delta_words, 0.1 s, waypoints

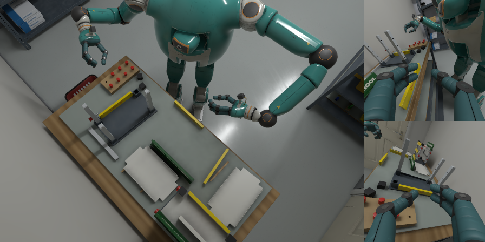R -351 927 606, 39 23 -89, -74 -50 -45, 23, tips 0 -20 146, 12 19 147, -12 20 147. L 153 968 443, -85 27 45, 52 36 77, 25, tips 0 22 145, 12 -20 147, -12 -21 146. Base. Camera 1092, 1 94 34, 100 -1 0

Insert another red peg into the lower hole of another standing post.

R right 26 down 66 away 29 tipaway 6 ccw 5 tipright 4 close 1t500501500i500500500m500500500 L right 0 tipaway 0 close 1t500500500i500500500m500500500 B500500500
